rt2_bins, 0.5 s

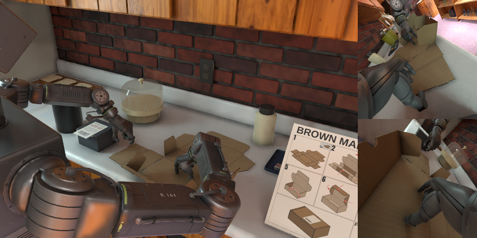R 560 -38 914, 0 -1 -100, 22 97 -1, 44, tips 12 2 104, 12 81 105, 5 36 63, -8 34 56, -18 33 50. L 541 261 933, 3 -7 -100, -29 95 -7, 29, tips 12 -10 91, 13 -68 91, 5 -37 62, -8 -34 55, -18 -33 50. Base. Camera -91 -613 1589, 65 60 -46, 68 -74 0

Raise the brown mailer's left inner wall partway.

0 128 128 128 128 128 128 118 127 127 128 129 127 128 128 128 128 128 128 128 128 128 128 129 125 110 128 128 128 161 128 128 128 128 128 128 128 128 128 128 128 128 128 128 128 128 128 128
